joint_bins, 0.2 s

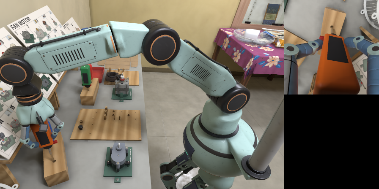R joints -13 43 54 -2 76 7, 617 141 203, 0 0 -100, 99 10 0, 41, tips 0 -24 145, 29 18 146, -22 15 145. Torso joints 276. Base. Camera 357 527 671, -9 -80 -60, -100 5 8

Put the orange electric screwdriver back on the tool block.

128 129 129 128 126 128 46 128 128 128 128 128 128 128 128 128 128 128 128 128
